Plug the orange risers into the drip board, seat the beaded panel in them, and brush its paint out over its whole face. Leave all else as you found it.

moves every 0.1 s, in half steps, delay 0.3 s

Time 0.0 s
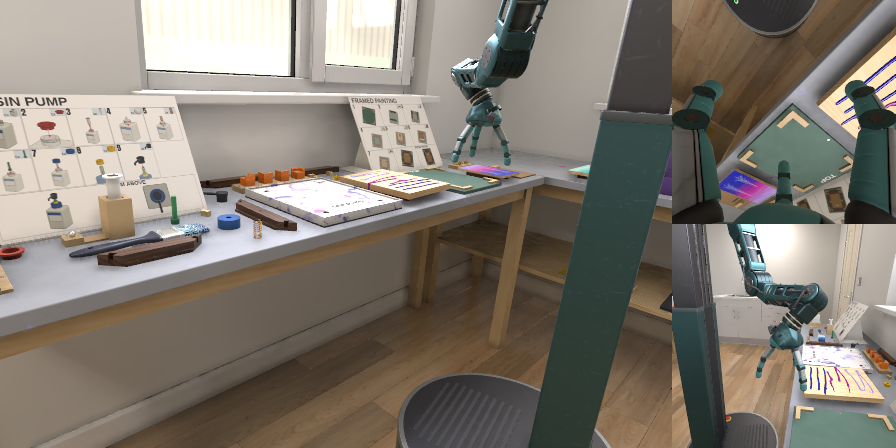C519 R610557576500600500418500557148t500416653i573542653m427542653e600491521

hold
B500500503
B501500511
B503500523
R498500499 B504500536
B505500547
B506500557
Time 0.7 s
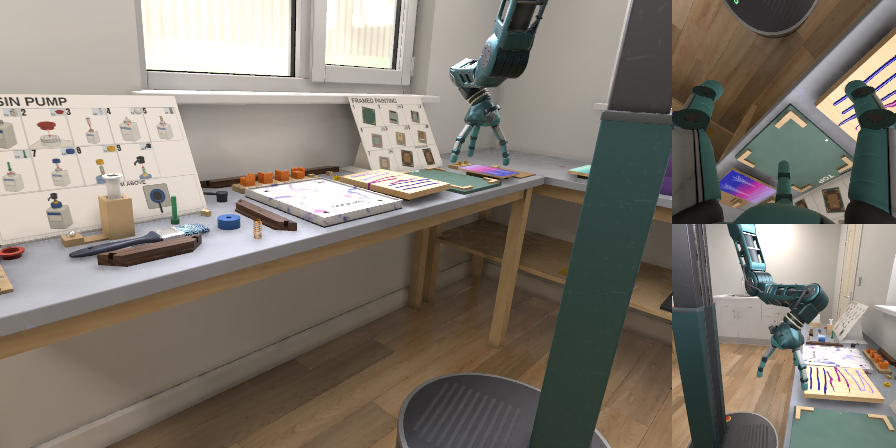C519 R608557576500600500417500555148t500416653i573542653m427542653e599491521

R498500499 B507500564
B508501571
B508501577
B509501580
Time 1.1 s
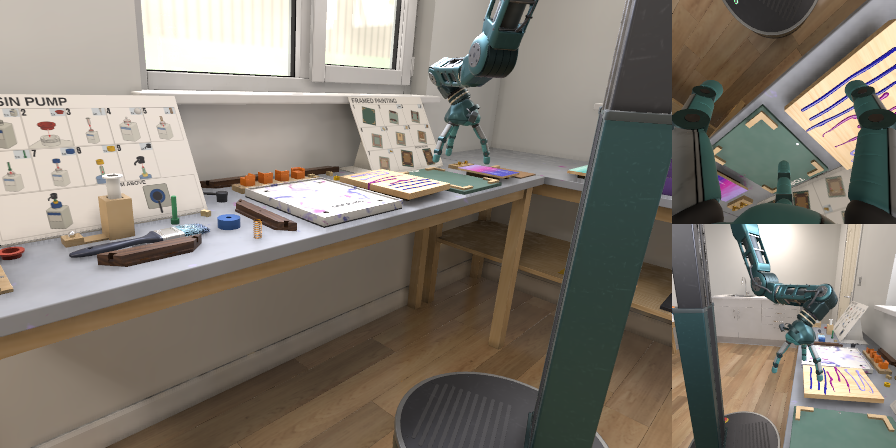C519 R591557575500600500410500543148t500416653i573542653m427542653e591491519

R497500500 B509501582
B509501582
B509501581
B508501577
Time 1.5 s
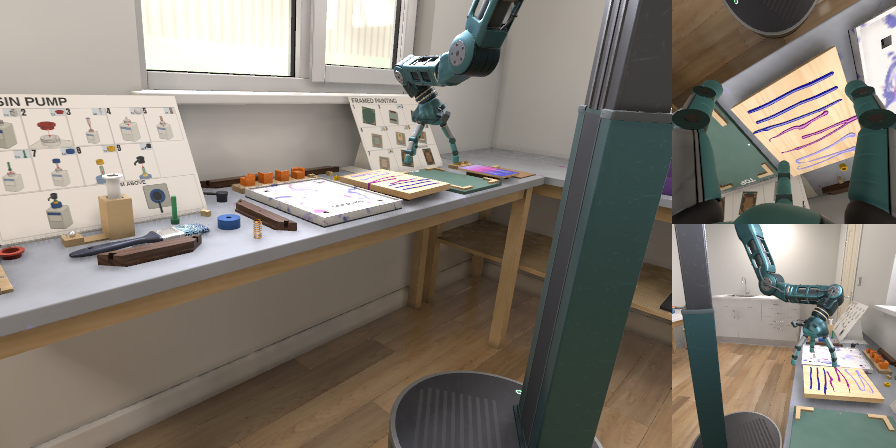C519 R567557568500600500402500522148t500416653i573542653m427542653e579491514

B508501572
B507501565
R503498501 B506501557
B505500548
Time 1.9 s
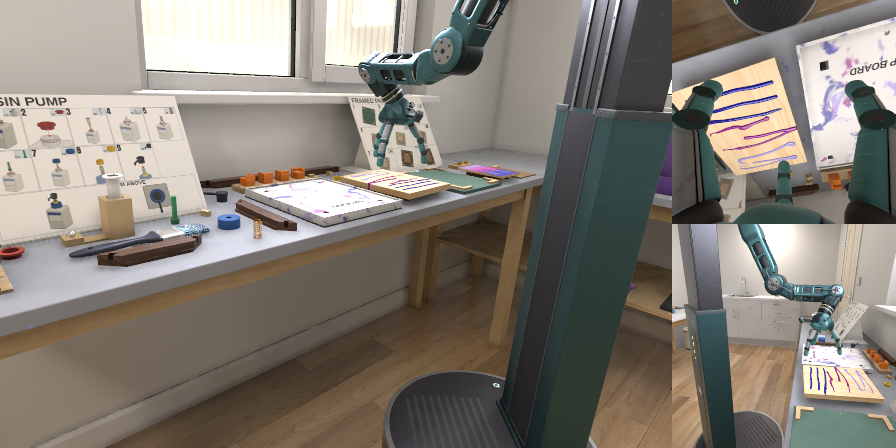C519 R543558555500600500400500499148t500416653i573542653m427542653e568491506

B504500537
B503500526
B501500514
R503500501 B502500502
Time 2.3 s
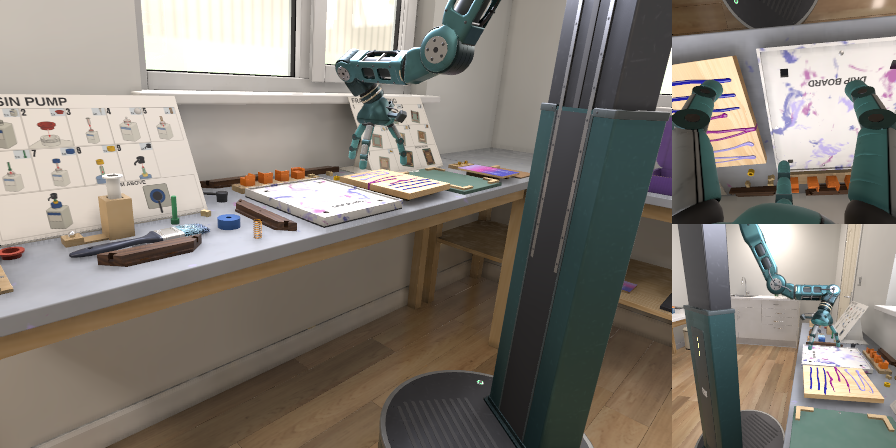C519 R529557544500600500401500483148t500416653i573542653m427542653e561491498

B508500489
R501500502 B518500475
R496502501 B528499462
B537499450
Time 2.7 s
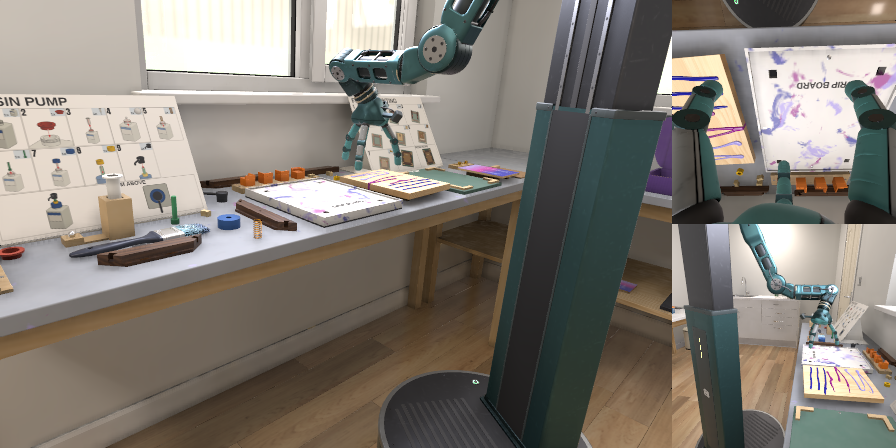C519 R526557541500600500402500480148t500416653i573542653m427542653e559491495

R494502501 B545498440
B552497431
B557496424
B560496421
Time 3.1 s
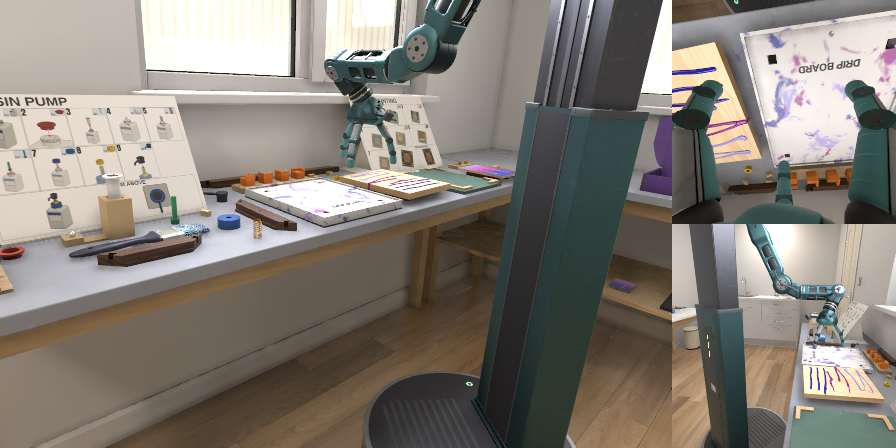C519 R522557548500600500400500491148t500416653i573542653m427542653e551491498

R499502503 B561495419
B562495418
R501500502 B561495420
B558495425
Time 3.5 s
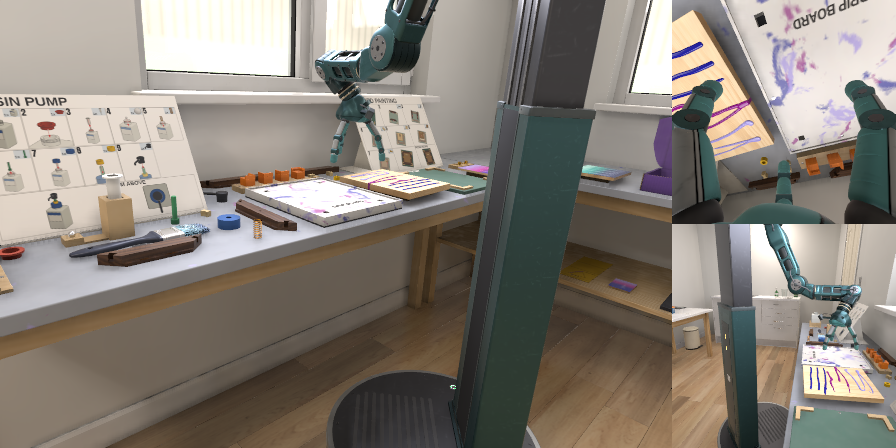C519 R516557562500600500401500512148t500416653i573542653m427542653e534491507

B553496431
B547497440
B540497450
B532498459
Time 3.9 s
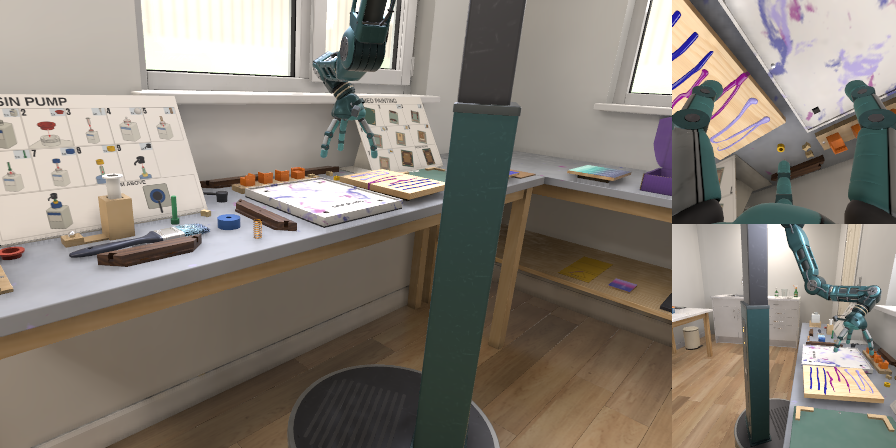C519 R513557578500600500406500535148t500416653i573542653m427542653e518491520

R501498498 B522498472
B512499486
R501498498
hold
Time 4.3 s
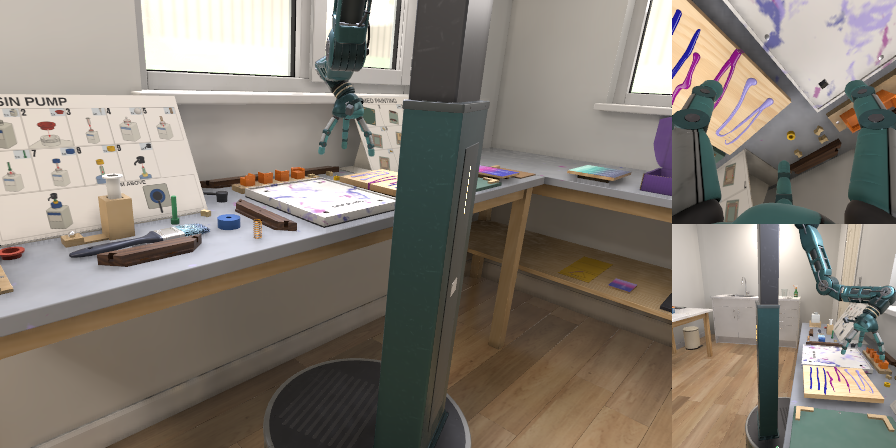C519 R512558588500600500412500548148t500416653i573542653m427542653e509491531

hold
hold
hold
R497502501
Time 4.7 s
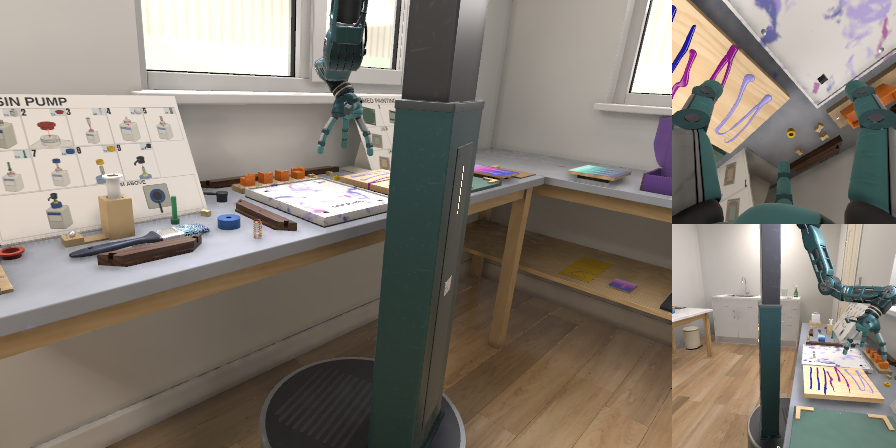C519 R512557589500600500413500549148t500416653i573542653m427542653e507491533

hold
hold
hold
R490500502500488500500t500505500i496498500m504498500 B500500500
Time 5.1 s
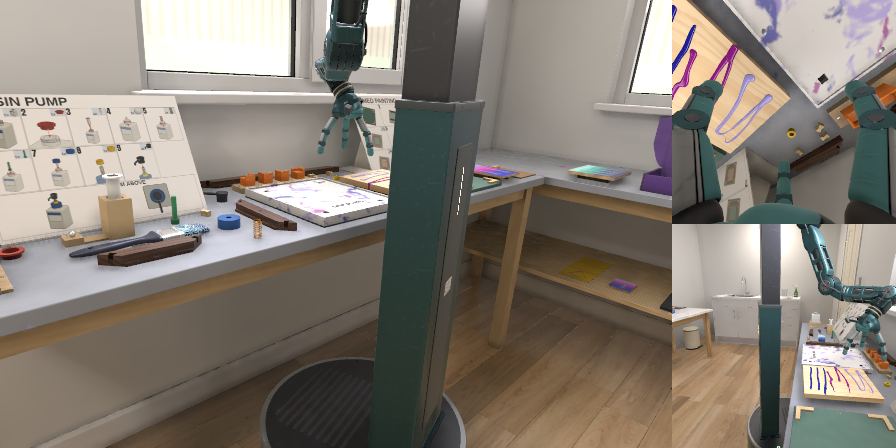C519 R512557589500600500413500549148t500416653i573542653m427542653e507491533

R477502506500474500500t500510500i491495500m509495500
R463504510500462500500t500511500i490494500m510494500
R454506509500452500500t500510500i491495500m509495500
R452506509500448500500t500507500i491495500m509495500
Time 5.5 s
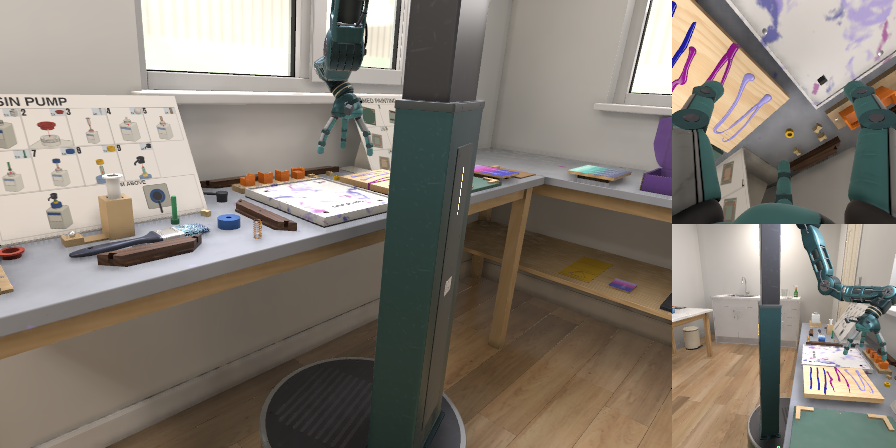C519 R511557589500600500410500544146t500419653i570541653m430541653e507491533

R452506509500446500500t500505500i491495500m509495500
R452506509502446501500t500505500i491495500m509495500
R451506510502446501500t500506500i491495500m509495500
R451506510500448500500t500507500i490495500m510495500
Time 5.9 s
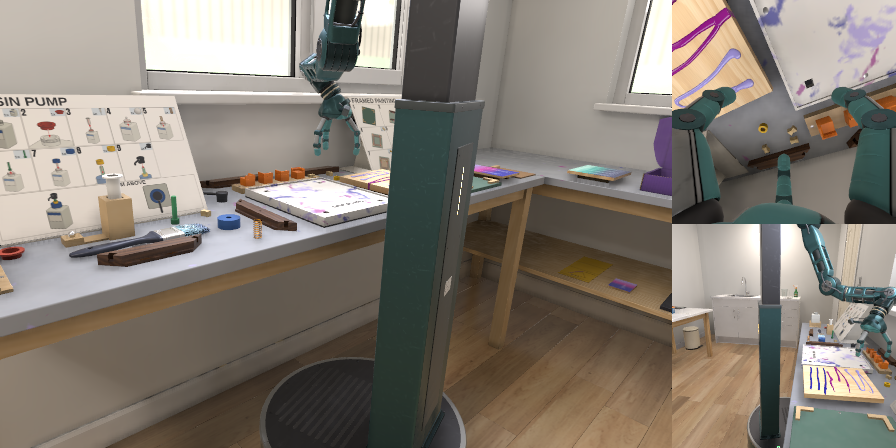C519 R502559591500600500401500512119t500431653i558534653m442534653e503492531

R451506510500448500500t500508500i490494500m510494500
R451506510502446501500t500508500i490494500m510494500
R451506510502446501500t500508500i490494500m510494500
R451504510500448500500t500508500i490494500m510494500
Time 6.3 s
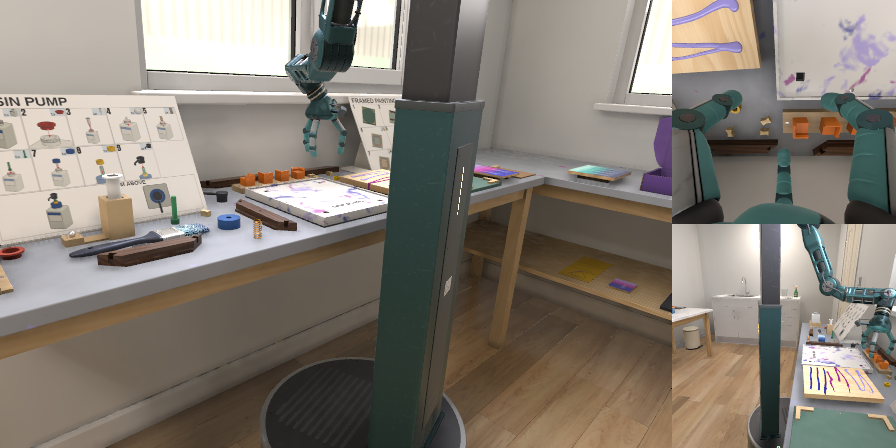C519 R492560593500600499404500473097t500439653i547527653m453527653e500492529

R451506510500448500500t500508500i490494500m510494500
R451506510502448501500t500511500i495497500m505497500
R454506509501450503500t500512500i495497500m505497500
R465504506499460502500t500512500
